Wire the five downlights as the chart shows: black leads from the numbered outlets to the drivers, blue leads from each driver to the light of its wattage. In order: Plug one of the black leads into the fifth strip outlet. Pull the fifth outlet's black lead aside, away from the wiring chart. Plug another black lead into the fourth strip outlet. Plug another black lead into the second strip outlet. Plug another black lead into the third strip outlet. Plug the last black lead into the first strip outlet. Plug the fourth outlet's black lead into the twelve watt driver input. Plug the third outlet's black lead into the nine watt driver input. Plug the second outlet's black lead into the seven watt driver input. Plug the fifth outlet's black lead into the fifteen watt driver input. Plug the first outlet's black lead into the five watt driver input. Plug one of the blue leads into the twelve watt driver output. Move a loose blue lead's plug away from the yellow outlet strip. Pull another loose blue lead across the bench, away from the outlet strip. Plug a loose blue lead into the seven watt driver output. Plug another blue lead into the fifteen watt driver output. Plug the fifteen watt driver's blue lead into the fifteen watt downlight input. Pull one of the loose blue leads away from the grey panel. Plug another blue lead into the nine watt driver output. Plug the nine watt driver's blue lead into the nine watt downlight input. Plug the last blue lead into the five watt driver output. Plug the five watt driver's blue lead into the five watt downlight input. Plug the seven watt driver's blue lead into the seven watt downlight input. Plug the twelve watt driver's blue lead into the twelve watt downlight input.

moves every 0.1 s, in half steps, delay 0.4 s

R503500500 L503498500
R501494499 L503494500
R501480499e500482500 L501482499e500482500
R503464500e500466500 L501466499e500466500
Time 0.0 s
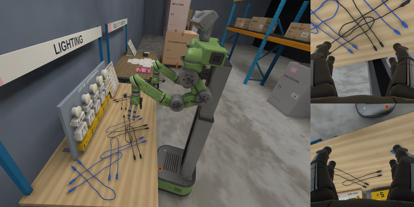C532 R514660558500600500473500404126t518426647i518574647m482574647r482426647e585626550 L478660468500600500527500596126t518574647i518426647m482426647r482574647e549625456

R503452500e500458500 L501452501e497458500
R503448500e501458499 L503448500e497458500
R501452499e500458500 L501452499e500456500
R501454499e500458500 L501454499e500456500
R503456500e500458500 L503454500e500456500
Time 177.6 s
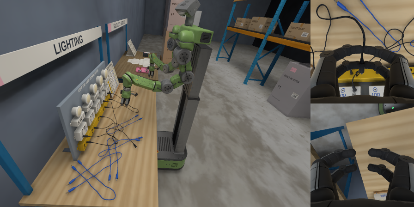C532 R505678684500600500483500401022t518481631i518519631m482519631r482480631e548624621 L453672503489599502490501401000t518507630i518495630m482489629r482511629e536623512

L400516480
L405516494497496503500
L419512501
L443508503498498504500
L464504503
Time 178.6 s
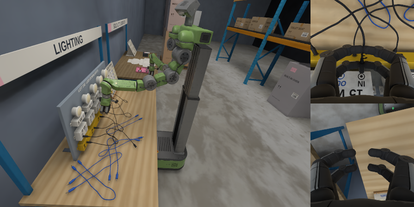C532 R505678684500600500483500401022t518481631i518519631m482519631r482480631e548624621 L417678483487599500500500400000t518507630i518495630m482489629r482511629e501613501

hold
L499498499
L496498498
L494500500501500501500
L493500501
L494496500
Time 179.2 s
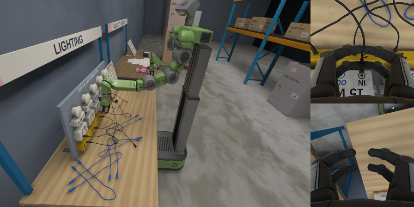C532 R505678684500600500483500402022t518481631i518519631m482519631r482480631e548624621 L417678484486599500500500400000t518507630i518495630m482489629r482511629e501614501

L496496501
L494494500
L494492500
L493490501
L490488501
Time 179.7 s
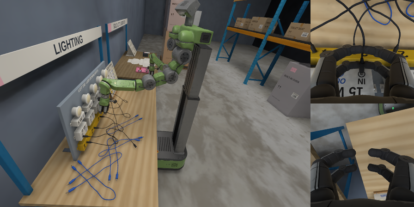C532 R505678684500600500483500401022t518481631i518519631m482519631r482480631e548624621 L415678483486599500500500400000t518507630i518495630m482489629r482511629e499613501

L489488499
L486490499
L483490499
L479488500
L479488500
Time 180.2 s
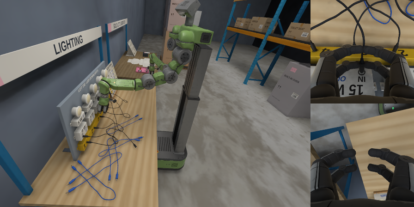C532 R506677684500600500483500401022t518481631i518519631m482519631r482480631e548624621 L414677483486599500500500400000t518507630i518495630m482488629r482511629e498611501

L482488501
L484488501500500503500m500521487
L487490501
L492492500
L494494500
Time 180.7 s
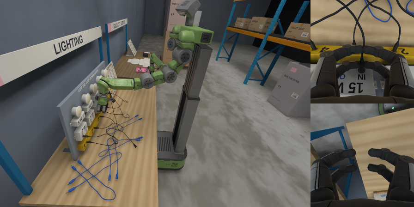C532 R506677684500600500483500401022t518481631i518519631m482519631r482480631e548624621 L413677483487599500500500400000t518507630i518495630m482488629r482511629e496610501

L499496501r500479486
L501496501
L503496500
hold
hold
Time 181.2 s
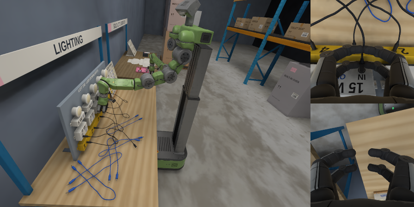C532 R505677684500600500483500402022t518481631i518519631m482519631r482480631e548624621 L413677484486599500500500400000t518507630i518495630m482489629r482511629e497611501

L501498501t500487491i500520485m500519487r500480487
Lt500495495i500510492m500511493r500489493
Lt500506500i500494499m500499499r500501499
Lt500512501i500487501m500493501r500508501
Lt500512502i500485502m500492502r500508501
Lt500509502i500487502m500492502r500508501
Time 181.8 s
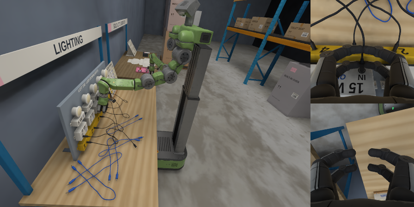C532 R505678684500600500483500402022t518481631i518519631m482519631r482480631e548624621 L413677484486599500500500400000t518507630i518495630m482489629r482511630e497611501

Lt500503501i500495501m500496501r500504501
Li500499500m500499500r500501500
L504492499t500499500i500502500r500499500
L510486499
L531486501500494500500m500501500
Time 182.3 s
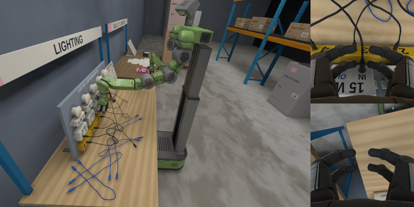C532 R505678684500600500483500402022t518481631i518519631m482519631r482480631e548624621 L413677484486599500500500400024t518520631i518480631m482481631r482519631e497611501

L557488503500488500500
L583484502499482499500
L603482500500478497500
L612484498500470497500
L611490491499462496500
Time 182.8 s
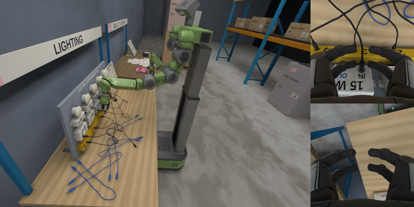C532 R505678684500600500483500401022t518481631i518519631m482519631r482480631e548624621 L417675484485599500503500400022t518519631i518481631m482481631r482519631e500612501

L599502475499452493500
L584512461500442492500
L564520452500436492500
L550526448500434492500
L543528447500436494500
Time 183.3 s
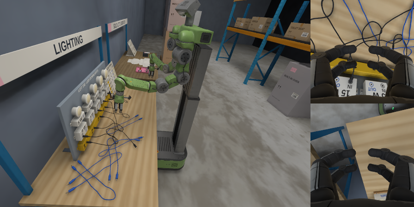C532 R506677684500600500483500402022t518481631i518519631m482519631r482480631e548624621 L445671483487599494531499405022t518519631i518481631m482481631r482519631e524620506

L542526445500436494500
L541526444502436493500
L538524444503436494500
L538526444502436496500
L538526441502436496500
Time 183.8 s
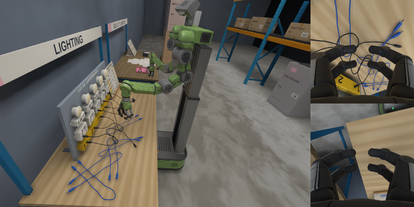C532 R505678684500600500483500401022t518481631i518519631m482519631r482480631e548624621 L460678469498600491579496439022t518519631i518481631m482481631r482519631e533620505

L537526439502436496500
L535526441503436497500
L535534441504436499500
L532542443504438499500
L525550456503446497500
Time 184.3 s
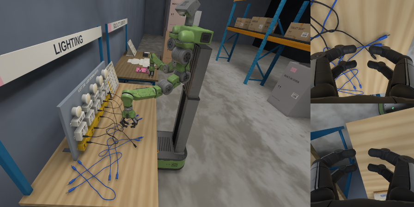C532 R505678684500600500483500401022t518481631i518519631m482519631r482480631e548624621 L471685453507600496600493496022t518519631i518481631m482481631r482519631e531619499

L516556470501456499500
L508548485500470500500
L502532496499484501500
L500516500499494501500
L503504503
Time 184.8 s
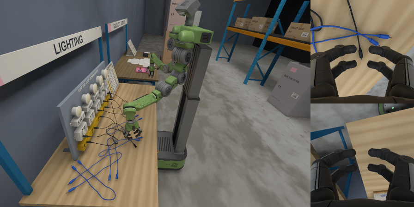C532 R505677684500600500483500402022t518481631i518519631m482519631r482480631e548624621 L479697439510599506586489550022t518519631i518481631m482481631r482519631e527618489

hold
hold
hold
hold
L501508501
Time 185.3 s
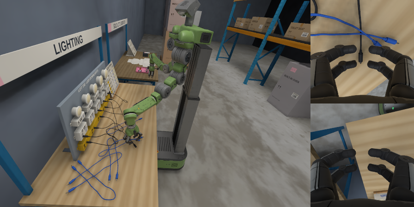C532 R505677684500600500483500401022t518481631i518519631m482519631r482480631e548624621 L479703438509599507580489560022t518519631i518481631m482481631r482519631e526620486

L501518501
L503526500
L501528499
L503526500
L500520500
L501516501
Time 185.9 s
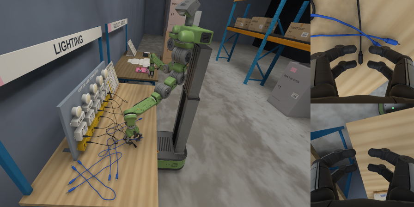C532 R505677684500600500483500401022t518481631i518519631m482519631r482480631e548624621 L479705438509599507580489559022t518519631i518481631m482481631r482519631e526620486

L501512501
hold
L504504502
hold
Lt501500500
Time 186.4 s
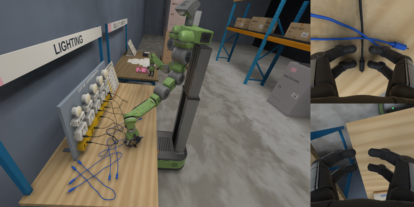C532 R505677684500600500483500401022t518481631i518519631m482519631r482480631e548624621 L479712438509599507580489559022t518519631i518481631m482481631r482519631e524622484

Lt500498500i500503500m500503500r500497500
Lt500496500i500505500m500505500r500495500
Lt500496500i500505500m500505500r500495500
Lt500496500i500505500m500505500r500495500
Lt500497500i500505500m500505500r500495500
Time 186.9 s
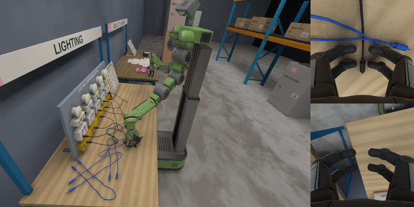C532 R505678684500600500483500402022t518481631i518519631m482519631r482480631e548624621 L479712438509599507580489559022t518519631i518481631m482481631r482519631e524622484

Lt500497501i500505500m500505500r500495500
Lt500497501i500505500m500501500r500500499
Lt500496500i500505499r500500499
Lt500496500i500505500m500499500
Lt500496500i500504500
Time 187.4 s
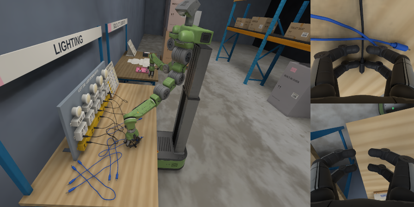C532 R505678684500600500483500402022t518481631i518519631m482519631r482480631e548624621 L479712438509599507580489559010t518514630i518488631m482487631r482513631e524622484

Lt500496500i500505500
Lt500495500i500506500
Lt500497499i500504499
Lt500494495i500510493m500510495r500491495
Lt500488490i500518486m500518489r500482490
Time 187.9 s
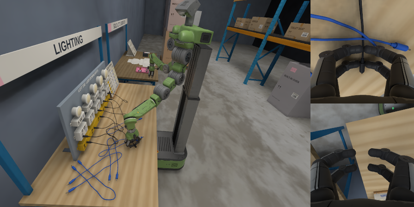C532 R505678684500600500483500401022t518481631i518519631m482519631r482480631e548624621 L479712438509599507580489559000t518509631i518494631m482487631r482514631e524622484

Lt500483487i500524480m500524484r500477485
L503500503
L501494501t500484488i500523482
L500484500
L500470500
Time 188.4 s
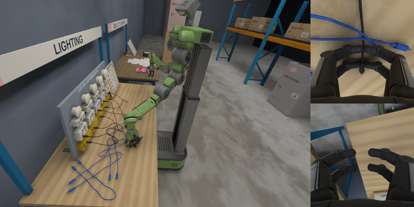C532 R505678684500600500483500401022t518481631i518519631m482519631r482480631e548624621 L479713438509599507580489559000t518508632i518495631m482489630r482512630e524622484

L500460500
L503446500e508494509
L503434500e510492508
L503432500
L500438500
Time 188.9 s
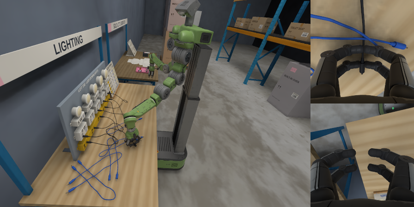C532 R505677684500600500483500401022t518481631i518519631m482519631r482480631e548624621 L479709438509599507580489559000t518508631i518495631m482489630r482512630e525621485

L500452500
L500464500
L503482500
L503494500
hold
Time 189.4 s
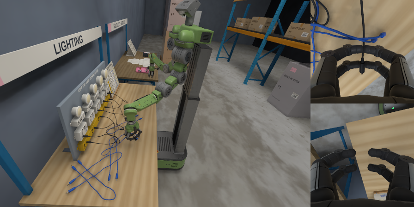C532 R505677684500600500483500401022t518481631i518519631m482519631r482480631e548623621 L479693438509599506580489559000t518508631i518495631m482490630r482512630e527618487

hold
hold
hold
L501488501500510503500
L501474504498522504500
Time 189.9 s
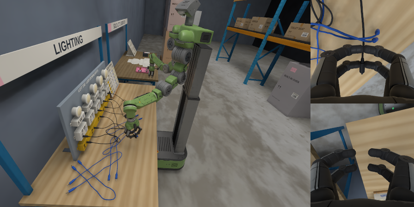C532 R505677684500600500483500401022t518481631i518519631m482519631r482480631e548623621 L479689438509599507580489559000t518508631i518495631m482490630r482512630e528616488

L502460509497536506500
L502452511497548506500
L501446510498552507500
L501448507498550507500
L501454507500546506500
